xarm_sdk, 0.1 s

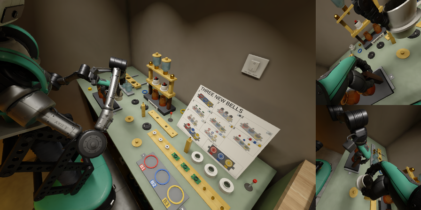R 397 -101 1002, 0 -1 -100, 26 96 -1, 37, tips 15 20 124, 24 72 126, 6 72 125, -10 43 56, -22 42 51. L 385 43 887, -1 2 -100, -100 0 1, 17, tips 15 -29 124, 24 -62 125, 6 -61 125, -10 -42 56, -22 -42 51. Base. Camera 172 -760 1443, 48 62 -62, 81 -59 4
right.set_servo_cartesian([397.4, -101.1, 1002.0, -179.5, 0.0, 164.7])
right.set_gripper_position(329)
right.move_thumb(14.9, 20.0, 124.3)
right.move_index(24.1, 72.3, 125.9)
right.move_middle(6.3, 71.9, 125.3)
right.move_ring(-9.9, 43.1, 56.2)
right.move_little(-21.8, 41.8, 50.9)
left.set_servo_cartesian([384.8, 42.7, 887.3, 179.7, 1.0, -90.3])
left.set_gripper_position(155)
left.move_thumb(15.0, -29.0, 124.2)
left.move_index(24.0, -61.6, 125.1)
left.move_middle(5.8, -61.3, 125.3)
left.move_ring(-9.9, -42.2, 56.0)
left.move_little(-21.7, -41.8, 50.7)
base.move(0.0, 0.0, 0.0)

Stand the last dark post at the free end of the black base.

right.set_servo_cartesian([397.4, -101.0, 1002.2, -179.5, 0.0, 164.7])
right.set_gripper_position(199)
right.move_thumb(15.9, 31.0, 122.3)
right.move_index(23.5, 67.3, 125.1)
right.move_middle(6.2, 66.3, 123.8)
right.move_ring(-10.1, 42.6, 55.9)
right.move_little(-21.4, 41.8, 50.8)
left.set_servo_cartesian([384.2, 42.3, 883.2, 179.6, 1.0, -90.3])
left.set_gripper_position(27)
left.move_thumb(15.6, -40.7, 121.2)
left.move_index(22.5, -56.7, 124.0)
left.move_middle(5.5, -54.8, 122.6)
left.move_ring(-10.1, -42.5, 55.8)
left.move_little(-21.3, -41.9, 50.7)
